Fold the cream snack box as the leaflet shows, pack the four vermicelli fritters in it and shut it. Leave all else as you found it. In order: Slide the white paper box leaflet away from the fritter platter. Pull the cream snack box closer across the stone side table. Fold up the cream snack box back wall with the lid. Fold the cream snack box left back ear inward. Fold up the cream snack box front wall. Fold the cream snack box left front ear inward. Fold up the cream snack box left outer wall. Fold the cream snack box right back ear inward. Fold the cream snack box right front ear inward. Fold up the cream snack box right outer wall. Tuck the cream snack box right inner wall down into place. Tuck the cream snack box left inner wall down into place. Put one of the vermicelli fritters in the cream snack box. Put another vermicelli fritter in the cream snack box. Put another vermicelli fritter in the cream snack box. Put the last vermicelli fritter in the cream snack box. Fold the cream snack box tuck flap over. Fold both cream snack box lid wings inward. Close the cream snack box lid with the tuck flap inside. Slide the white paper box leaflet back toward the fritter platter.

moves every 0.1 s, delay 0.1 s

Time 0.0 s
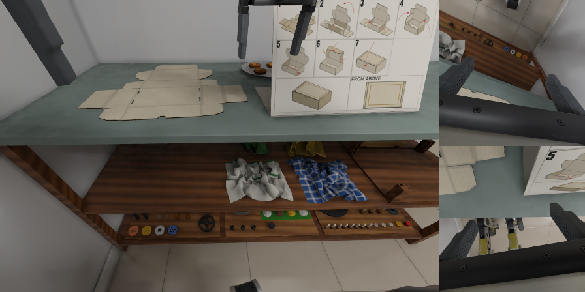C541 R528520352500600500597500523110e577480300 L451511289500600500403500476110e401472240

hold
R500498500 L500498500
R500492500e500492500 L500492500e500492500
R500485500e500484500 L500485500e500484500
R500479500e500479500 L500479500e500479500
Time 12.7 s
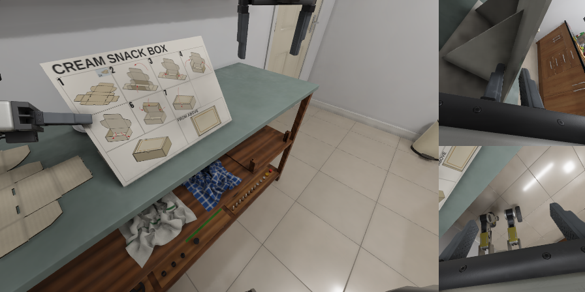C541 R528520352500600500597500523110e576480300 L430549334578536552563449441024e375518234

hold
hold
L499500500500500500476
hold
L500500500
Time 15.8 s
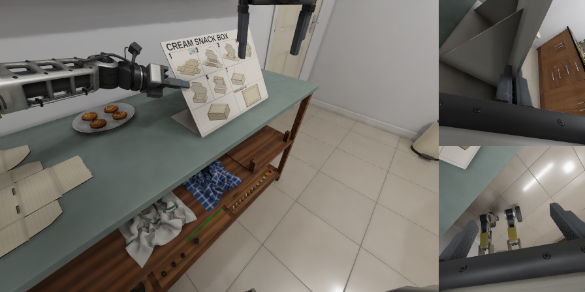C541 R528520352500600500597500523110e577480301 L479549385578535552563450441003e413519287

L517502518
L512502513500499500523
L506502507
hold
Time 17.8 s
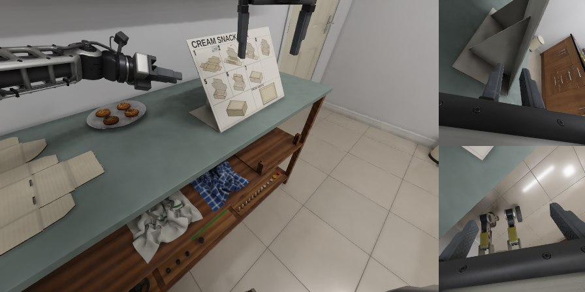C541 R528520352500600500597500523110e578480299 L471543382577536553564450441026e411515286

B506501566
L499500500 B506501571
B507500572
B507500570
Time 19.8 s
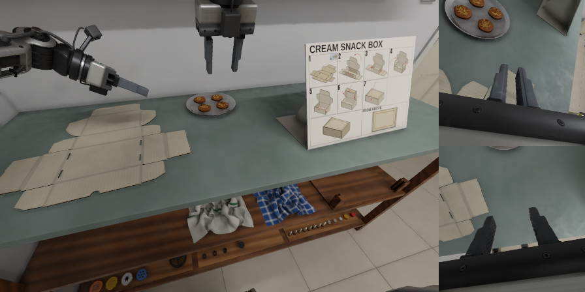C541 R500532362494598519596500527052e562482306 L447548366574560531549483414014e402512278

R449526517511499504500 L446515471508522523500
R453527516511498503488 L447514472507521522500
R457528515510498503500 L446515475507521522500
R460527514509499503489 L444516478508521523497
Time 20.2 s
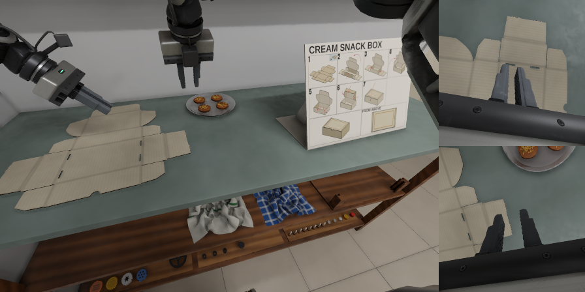C541 R479544369489593534596500529025e546487309 L424555354558580517520506402011e397509273

R464527513508499503500 L438516482508522525500e494495491
R468527511507499502494 L433516488509525526500
R473527511506499502500 L430516493509526527500
R476527509506499502500 L429517497509526528494
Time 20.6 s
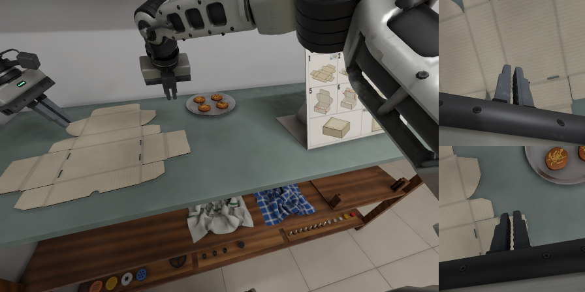C541 R464555374486589544595500530006e533496311 L396562347530595513480519404006e394507269

R480527507505500501500 L433518500509525526500
R484527505504500501494e486524504 L440519502508523523500
R488528504 L452520503506518518500e493515496
R493528503501499501500e495522504 L466521504505513513500e494515497
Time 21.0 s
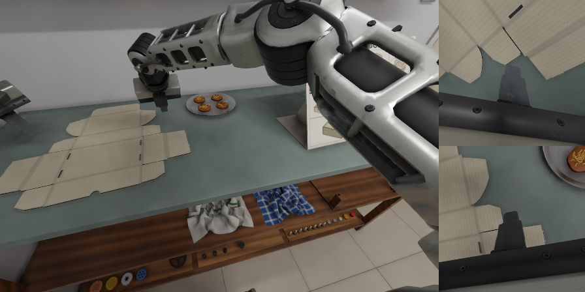C541 R456568377484585549595500531000e525506312 L368570346500598519441516421000e392511268

R497528502e498521505 L482525502503507508500
R499529501501500500500e499520504 L494526501
R500525500e499515502 L500525501
R500521499e498511501 L500521501
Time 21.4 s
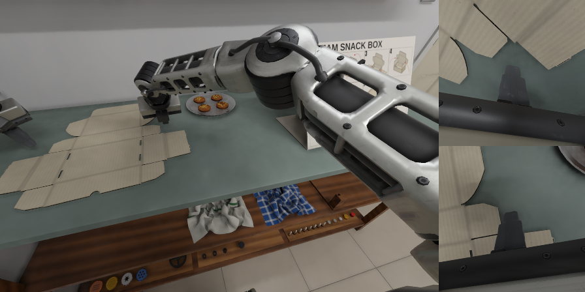C541 R454580377484585550595500531000e523515313 L361580347492597523433512427000e390517267

R500515500 L500515500
R500510500 L500510500
hold
L500503500
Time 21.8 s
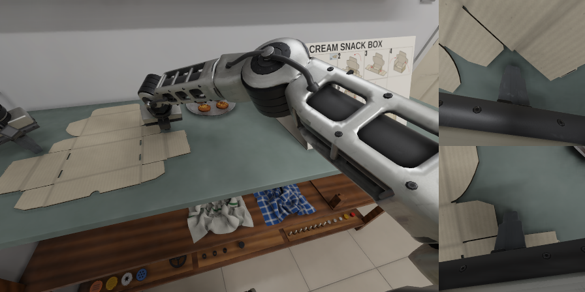C541 R454585378483584551595500531000e522519314 L361586347492597523433512427000e390520268

hold
hold
R495503496 L507502500
R492502492 L514501500
R492501487 L516501497
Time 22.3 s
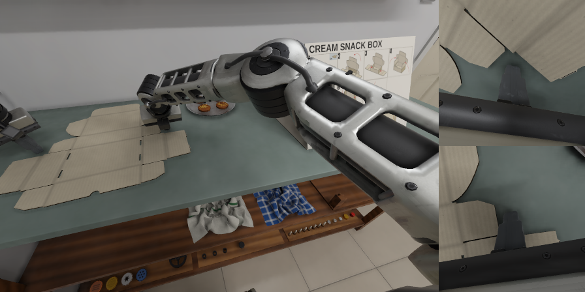C541 R454585377484584551595499531000e522519313 L363586347492597523433512427000e390519268

R498501485498500500500 L514501492500501500500
R514502483496500499500 L521501487499505500500e488497483
R529502483494501498500 L530501486498509501500
R536502483492501498500 L537501487497511501500
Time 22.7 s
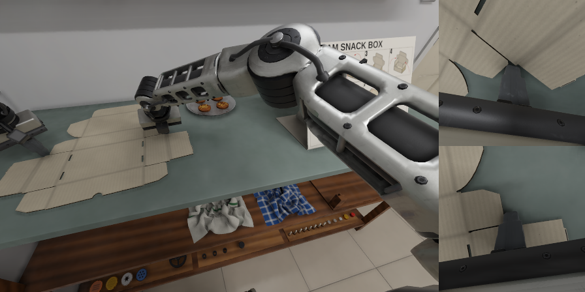C541 R457585371485586548595500531000e525515314 L371586344492597523429511430000e386517262

R538502483492501498500 L538501487497511501500
R536502483492501498500 L537501486498511501500
R534502483493501498500 L535501485498510501500
R534502482493501498500 L535502485498510500500
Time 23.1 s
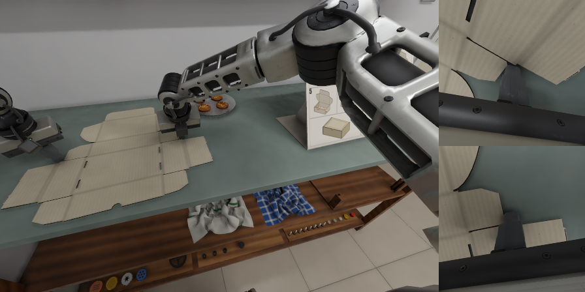C541 R472585363488591539596500529000e539508317 L386586338493597521419506442000e384514257

R535502482493501497500 L535501485498510500500e497502496
R535502483493501497500 L536501485498510501500
R534502483492501497500 L535501486498511501500
R535502483492501498500 L536501486497511500500
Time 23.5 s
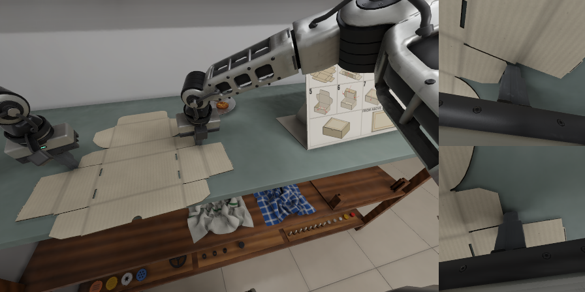C541 R487586356491595530596500528000e552503318 L401586331493598520411503455000e383513255

R537502483492501498500 L538501486497511501500
R537502483492502497500 L538501486498511501500
R533502482493502497500 L535501485498510500500
R523501482495501498500 L524501484499506500500
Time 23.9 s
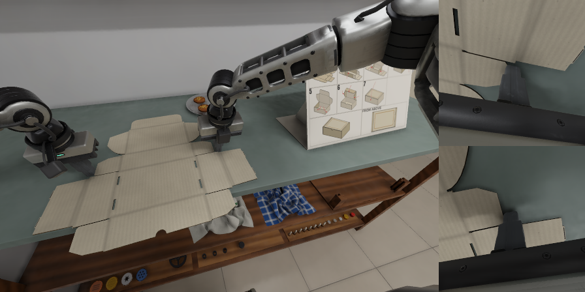C541 R502586348494598520597501526000e566502317 L416586325495598517404500470000e384512256

R513501483 L515502484
R505502485 L507502485
R501502486 L503502486
R500502490 L501502490499500499500
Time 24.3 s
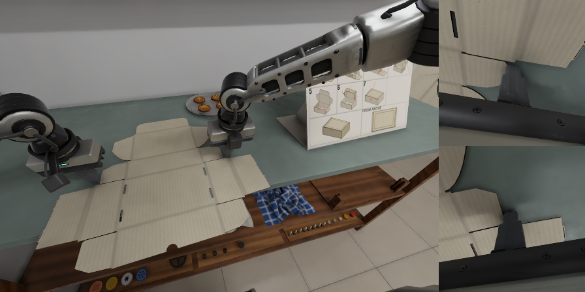C541 R508586342495598518597500526000e573500315 L422586319495598518403499474000e383511255

Le500499499
L500502498
hold
R498500498 L499501499
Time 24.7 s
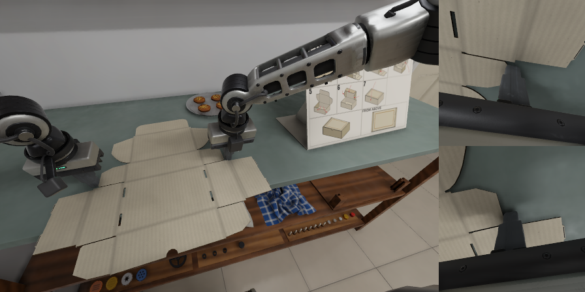C541 R508586340495598517597500526000e573500314 L422586317495598518403500474000e382511253

R499492501 L493493502
R499484503500500500512 L487485506
R492485494 L486485511500497498500
R482492479500499500529e486489499 L490492514498494496500
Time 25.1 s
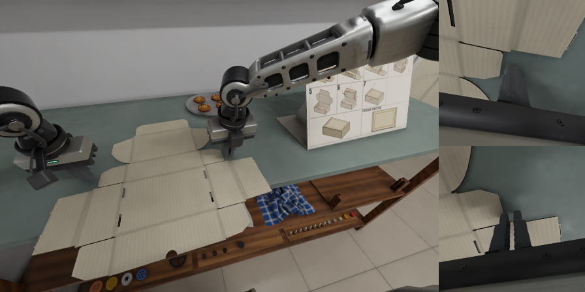C541 R508582340496598517597500525012e574499314 L419582319496598517404500473000e382510252

R471496463499499500500e474488500 L492497515496487493500
R463498451499499500526e464488500 L493498515495481489500
R458499443499499500500e455489498 L492498515493474484500
R457498439498499500521e450490496 L492498515492468480500
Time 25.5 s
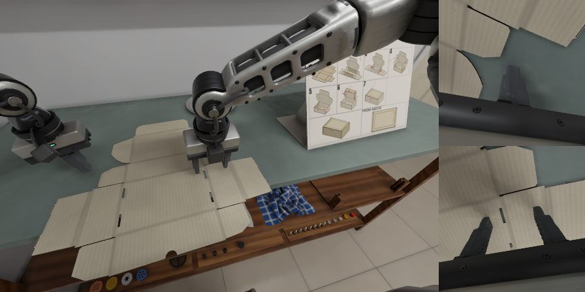C541 R494580322496599516596500527064e563494313 L415580325506599511413511452000e383511254

R461499440498499500500e450492493 L493498515490463477500
R467500445499499500505e455494490 L494498516489460475500
R480501455499499500500e467496490 L494499516488459473500
R491503466e479497493 L493499515489459472500
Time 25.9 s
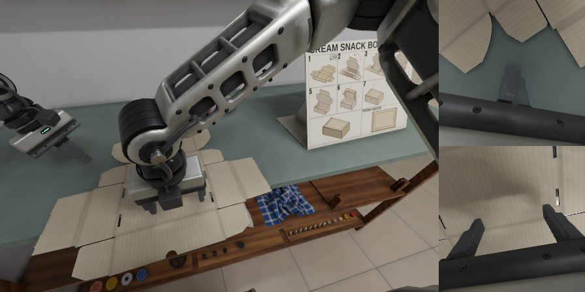C541 R479580297496599514596499528090e542490310 L413579332537593507460523411000e383515257

R499511477e485501496 L494499515490462472500
R502518485e488505499 L494500515491466473500
R502519493e491507501 L494500515492472476500
R501515499e493507502 L495499514494478479500
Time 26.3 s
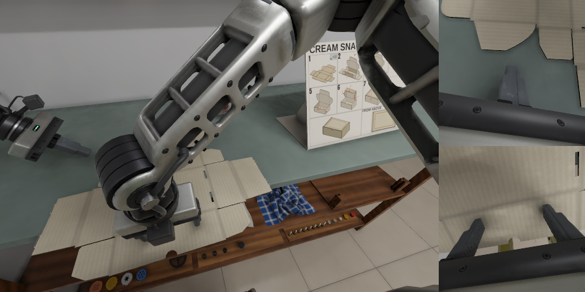C541 R478585288496599514596500529090e534490308 L409579338564573523522511403000e382523256

R500511502e496506502 L497500513498485482500
R500509503 L499502513501491484500
R499505503 L507507516503497486500
L513511518505501489500
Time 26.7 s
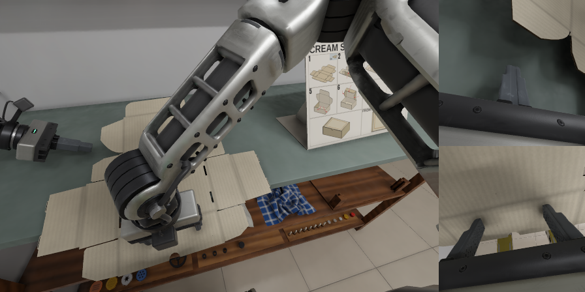C541 R478590289496599514596500529090e532493309 L409580345576555535542500409000e382530256

L510509511504502494500
hold
L500500500
R500501500 L500500500500500500500
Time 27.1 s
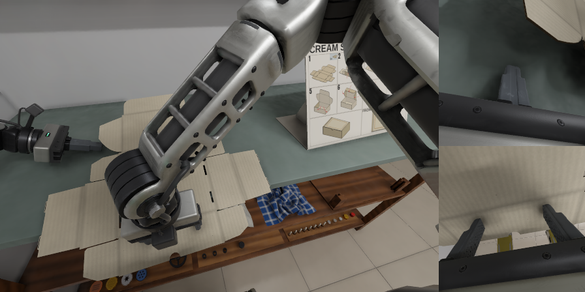C541 R478590289496599514596500528090e531493309 L412582348581547536540500409000e386536262

hold
L504500501
L522500507500502500500
L540501512500503500500
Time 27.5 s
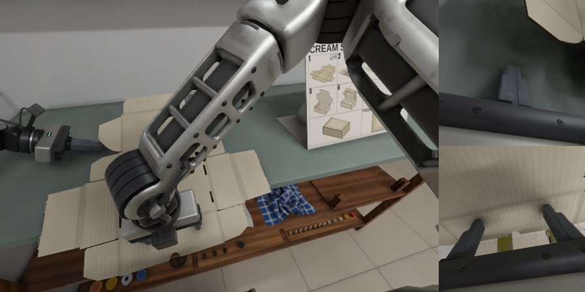C541 R478590289496599514596500529090e531493309 L413583349581547536540500408000e386536262

L546501513500503500500e509497513
R500498501 L540500511500503500500
R499489503504500501500 L528499507500503500500
R498480508509500503500 L516500502500502500500
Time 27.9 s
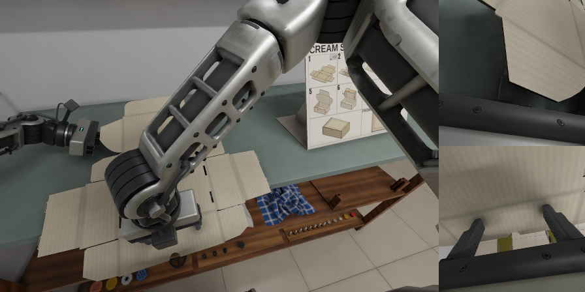C541 R478589289496599514596500528090e532493309 L432583354583547531535500406000e390536267

R495481515516499505500 L507500498500502500500
R492486524523499507500 L503499497500502500500
R490492533529500509500 L501498497500502500500
R489496538532500509500e473502486 L501497497500502500500
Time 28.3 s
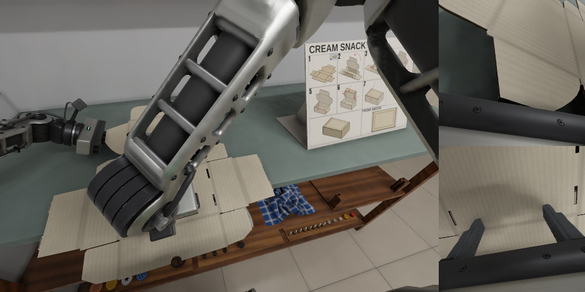C541 R475582297487590541596500529090e530484302 L435583353584547529533500405000e391536269

R491500529527500508500e477517500 L501496498500502500500
R494505517519500506500e481524507 L500496498500502500500
R497513508512500504500e484527509 L500496499
R498518504508500503500e486529509 L499498499
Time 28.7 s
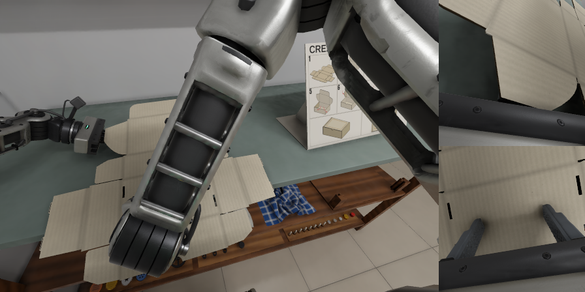C541 R472583308479568570596500529090e520489300 L435581352584547526530500405000e391535269

R499515502e493520507
L499500501
hold
hold
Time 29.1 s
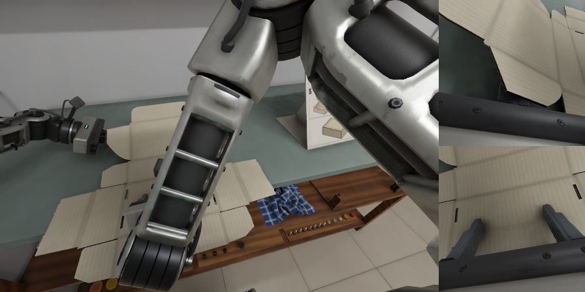C541 R471584310477561576596500529090e516496302 L435581352584547526530500405000e390535269

R502513499 L506487490500513498500
L511477479500524495500
L513480474500525495500
L514490471500521495500
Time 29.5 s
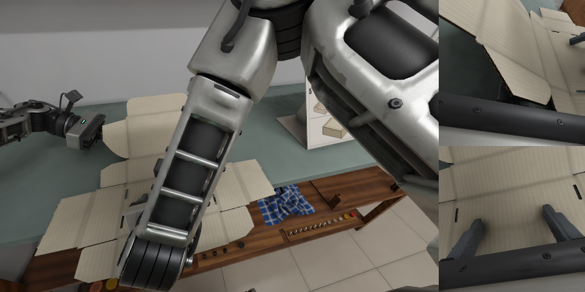C541 R471584310477561576596500529090e516496302 L438574347590543507508500400000e393535272

L513498468500517496500
L510503467499513497500e491499489
L508504468e483497481
L508504470499500499500e478496474
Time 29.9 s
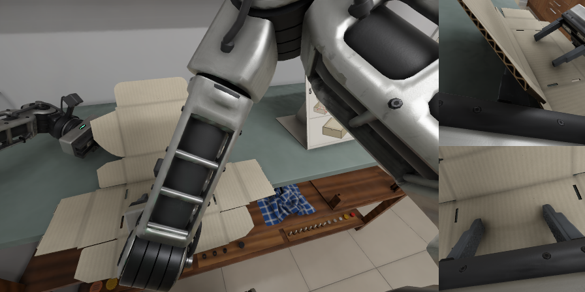C541 R471584310477561576596500529090e516495302 L443573333592538487486500401000e393535272

L507503472500496499500e477495469
L507502474500493500500
L507502475499492501500
L506502476499491501500
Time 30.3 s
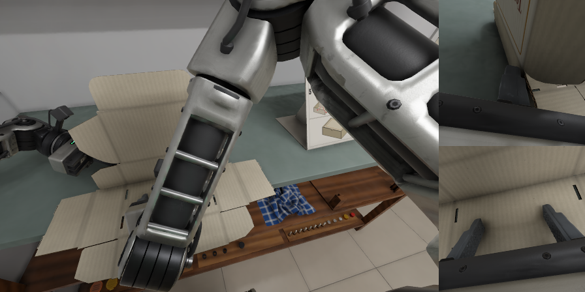C541 R471584310477561576596500529090e516496302 L446574322593537494493501400000e383533259

L506505477499491502500
L506507478499493503500
L504505485499496502500
L501502495
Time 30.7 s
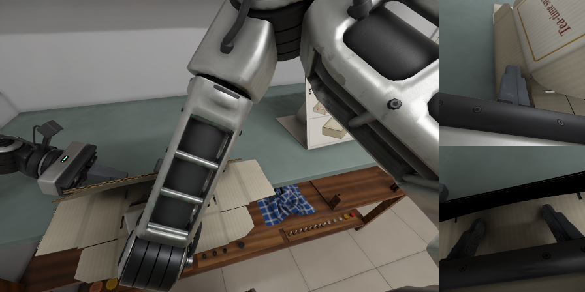C541 R471584310477561576596500529090e516496302 L448575313591540506506501400000e377532245

L497500507499502500500
L492500518499503500500
L487505526499503502500
L484511526499503504500
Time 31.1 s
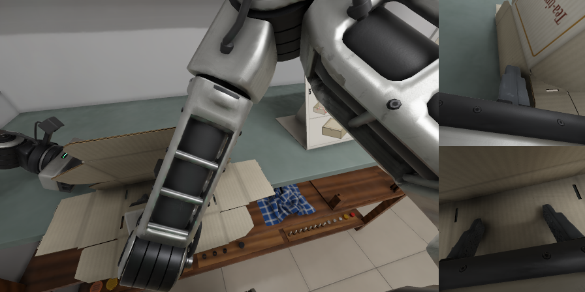C541 R471584310477561576596500529090e516496302 L446575317591541503504500400000e378532247

R502514499489500497500e514509514 L482518522500503507500
R502514500482500494500e528511523 L479523517500501512500
R502515501474500492500e536509524 L474519508499497519500e500485501
R503515500469500490500e537507521 L470510498499492523500e492475486
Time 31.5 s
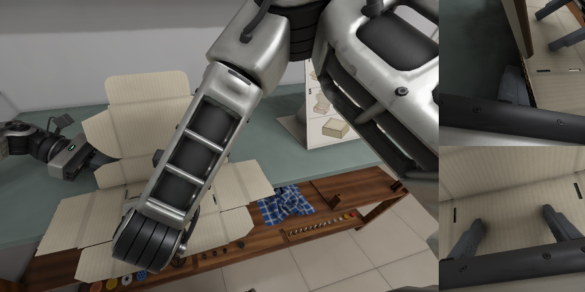C541 R471584310480572567596500529090e522497306 L438583325585553501501500400000e382532256

R503515499469500490500 L477500490499490518500
R503514499470500491500 L489492484499490510500
R503514499472500491500 L502485479499490504500
R503513499474500492500 L512481477500489500500
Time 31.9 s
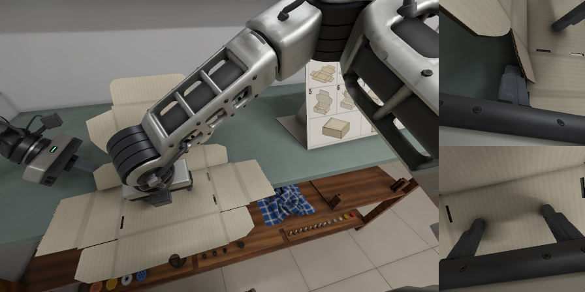C541 R471585310491595531596500529090e536499313 L430581319570571511515500401000e378524247

R503513499477500493500 L520483481500487499500
R502512499482500494500 L526487487500485500500
R502511499489500497500 L529492497500486500500
L529496505499489499500
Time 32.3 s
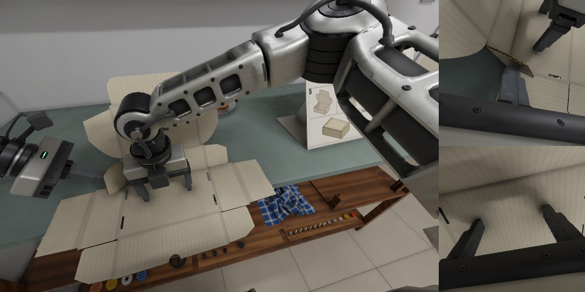C541 R471586310500600502596500529090e539507317 L440575312566571526535501406000e374521234

L525500512499493499500
L519504513
L510504508
L499501501
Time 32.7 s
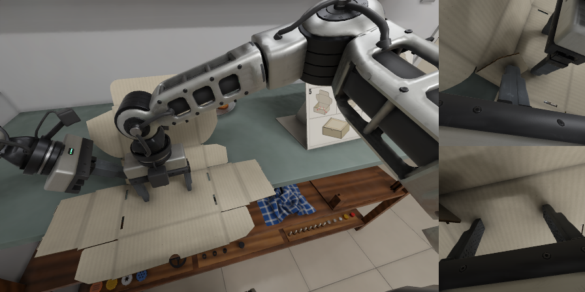C541 R471586310500600501596500529090e539508317 L449575316564571531543500410000e376519240

L483498492e496501483
L469498485
L462499484
L461501482500501499500
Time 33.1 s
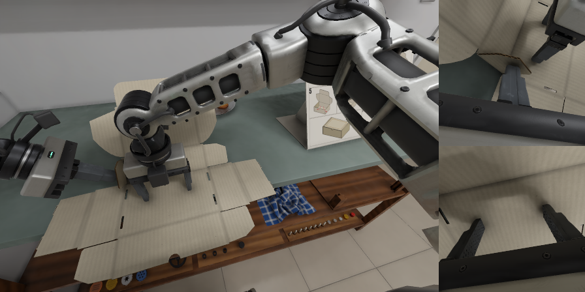C541 R471586310500600501596500529090e539508318 L440574312564571531543500410000e374520234

L470502468501502497500
L482503451502503494500
L493505440503505492500
L500507437504506490500
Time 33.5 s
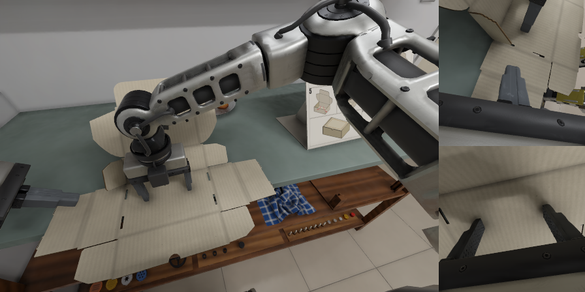C541 R471586310500600501596500529090e539508318 L429574295569565531541500409000e374527213

L507511444504505489500e521521441
L511516454504504488500
L513523462505502487500e518507467
L512528468504500487500e512498478
